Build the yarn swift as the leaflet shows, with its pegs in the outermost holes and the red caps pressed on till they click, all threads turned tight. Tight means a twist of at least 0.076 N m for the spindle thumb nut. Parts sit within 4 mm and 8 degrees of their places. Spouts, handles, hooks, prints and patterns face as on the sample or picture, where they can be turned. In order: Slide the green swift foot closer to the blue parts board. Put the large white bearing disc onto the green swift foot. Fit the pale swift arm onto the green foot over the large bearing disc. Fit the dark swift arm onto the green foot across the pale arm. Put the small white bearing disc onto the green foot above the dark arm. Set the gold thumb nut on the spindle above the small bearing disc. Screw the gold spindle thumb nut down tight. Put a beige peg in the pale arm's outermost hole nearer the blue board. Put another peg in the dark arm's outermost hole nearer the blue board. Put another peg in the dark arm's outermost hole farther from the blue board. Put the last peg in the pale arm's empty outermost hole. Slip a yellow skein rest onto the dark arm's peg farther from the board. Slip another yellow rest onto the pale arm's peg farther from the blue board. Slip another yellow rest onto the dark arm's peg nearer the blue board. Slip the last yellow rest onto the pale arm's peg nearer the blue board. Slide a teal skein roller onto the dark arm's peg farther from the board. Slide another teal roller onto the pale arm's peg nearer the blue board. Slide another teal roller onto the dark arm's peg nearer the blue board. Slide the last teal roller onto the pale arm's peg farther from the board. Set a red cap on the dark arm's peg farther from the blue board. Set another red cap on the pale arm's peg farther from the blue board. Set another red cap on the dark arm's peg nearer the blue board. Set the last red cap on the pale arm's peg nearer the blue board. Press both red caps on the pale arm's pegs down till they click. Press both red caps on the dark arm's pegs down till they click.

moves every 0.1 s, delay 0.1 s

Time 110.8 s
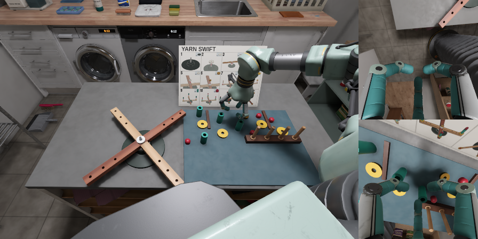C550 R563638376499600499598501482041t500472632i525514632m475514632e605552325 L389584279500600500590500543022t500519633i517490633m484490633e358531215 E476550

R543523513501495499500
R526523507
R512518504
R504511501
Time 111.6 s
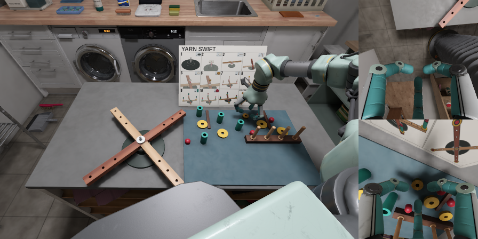C550 R577647381500600500599500487041t500472632i525514632m475514632e605556324 L389584279500600500590500543022t500519633i517490633m484490633e358531215 E476550

hold
hold
R499498498
R498498498
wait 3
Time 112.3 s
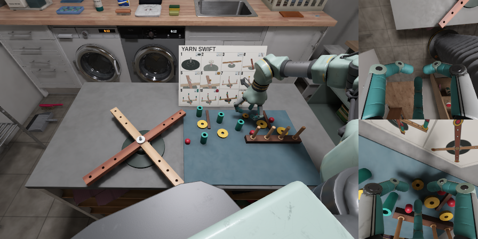C550 R576647381500600500599500487041t500472632i525514632m475514632e605556324 L389584279500600500590500543022t500519633i517490633m484490633e358531215 E476550

hold
R499503499t500501500i499500500m501500500
R499509500t500504499i495497498m505498498
R499516500t500502500i498499500m502499500
R499520500t500504499i495497498m505497498e490508507
R500518499t500499501i501501501m499500501e490507508
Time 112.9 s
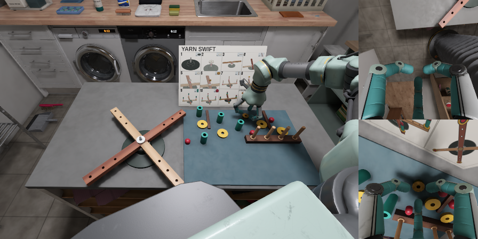C550 R576649381500600500599500487035t500474632i522512631m478513631e604557325 L389584279500600500590500543022t500519633i517490633m484490633e358531216 E476550

R500515498t500503499i496498499m504498499
R500508499t500499501i502501502m498501502
hold
Ri502501501
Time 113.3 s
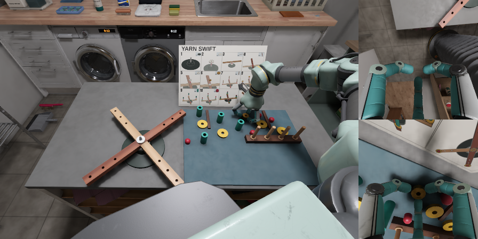C550 R576654381500600500599500487031t500476632i520512632m480512632e602558326 L389584279500600500590500543022t500519633i517490633m484490633e358531215 E476550

Rt500499500m499501500
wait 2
Rt500506500i496498500m504497500
hold
Ri496498500m504497500
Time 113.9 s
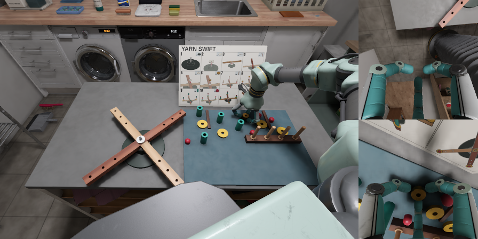C550 R576655381500600500599500487031t500477633i520512633m479512633e602559327 L389584279500600500590500543022t500519633i517490633m484490633e358531215 E476550

Rt500503500i496497500m505498500
Rt500500499i497498498m503499498
Rt500503497i494496496m507497496
Rt500506495i490495493m510494493
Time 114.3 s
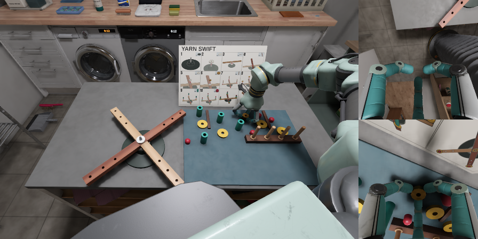C550 R576655381500600500599500487026t500479633i518510633m482510633e602559327 L389584279500600500590500543022t500519633i517490633m484490633e358531215 E476550

Rt500507496i490495493m510494493
R500495498t500506497i490495494
R500489498500499500500
R496477497500498500500i491495495
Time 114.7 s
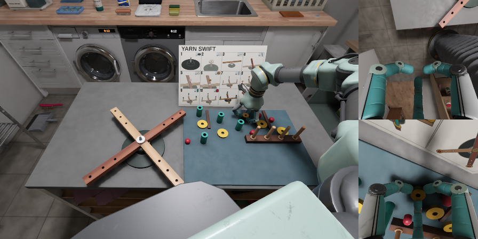C550 R576654381500600500599500487024t500480632i517510631m482509632e602559326 L389584279500600500590500543022t500519633i517490633m484490633e358531215 E476550

R489463495500495500500
R475454490500491500500
R458453484500485500500
R443459479500480500500
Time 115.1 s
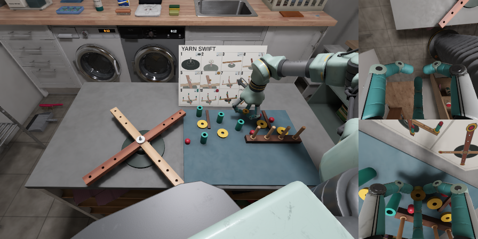C550 R572645380500600500600500493024t500480632i517510631m482509632e604555325 L389584279500600500590500543022t500519633i517490633m484490633e358531215 E476550

R433469475500476500500
R427478474500474500500
R425484472500473500500
R424487472500473500500
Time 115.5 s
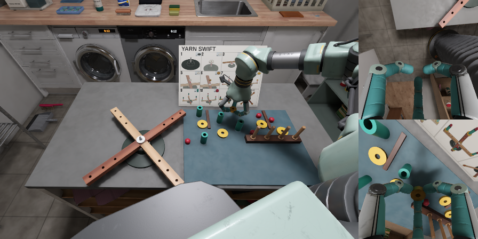C550 R553636373500600500599500517024t500480632i517510631m482509632e601550327 L389584279500600500590500543022t500519633i517490633m484490633e358531216 E476550

R424489471499473500500e457491526
R424489472499472500500e450490527
R424489472499472501500
R424489472500472501500
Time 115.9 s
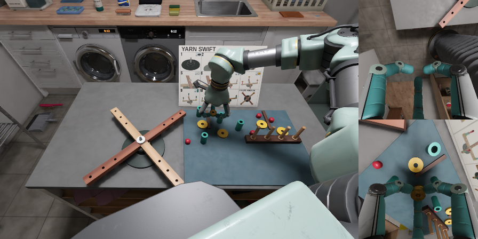C550 R527632364500600500588500547024t500480632i517510631m482509632e586546337 L389584279500600500590500543022t500519633i517490633m484490633e358531215 E476550

R424489471500473501500
R424489472500473500500
R424489472500473500500
R424490472500472500500
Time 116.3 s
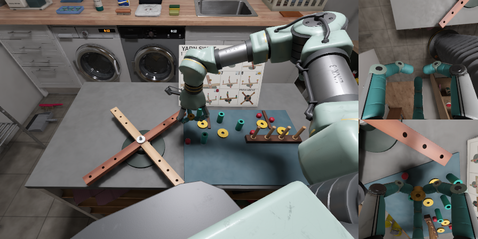C550 R504629356500600500571500570024t500480632i517510631m482509632e568544343 L390584278500600500590500543022t500519633i517490633m484490633e358531215 E476550

R424489472500472501500
R424489471500472501500i492494495
R425489472500473501500
R429491473500474501500
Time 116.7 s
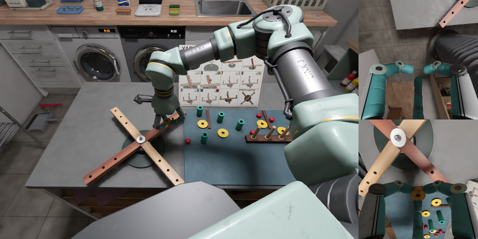C550 R484627349500600500551500586024t500480632i517509631m482509631e553543345 L390584278500600500590500543022t500519633i517490633m484490633e359531215 E476550

R436494476500477501500
R450500480500481500500
R466504486500487500500
R481506492500481500500
